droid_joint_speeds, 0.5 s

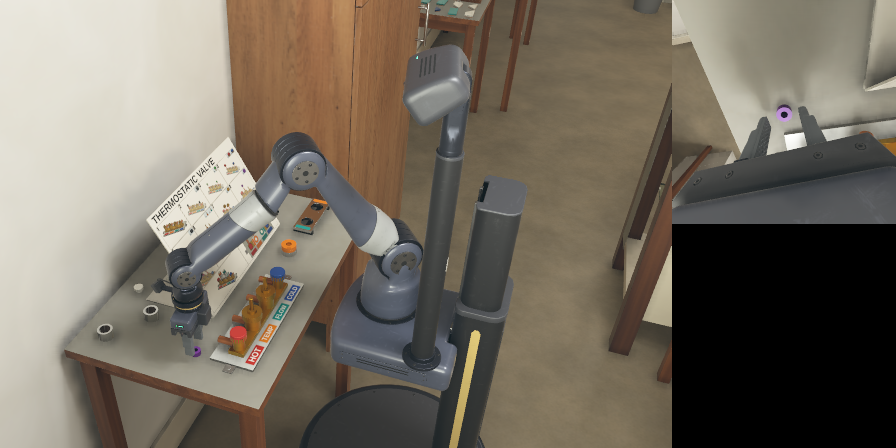R joints -38 44 81 0 54 31, 446 302 37, 0 0 -100, 12 -99 0, 42. Torso joints 485. Base. Camera -205 1280 1218, 25 -77 -59, -95 -32 3

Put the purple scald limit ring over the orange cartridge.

[0.01, 0.00, 0.01, 0.00, -0.01, -0.01, 0.62, 0.000, 0.000, 0.000, 0.000]
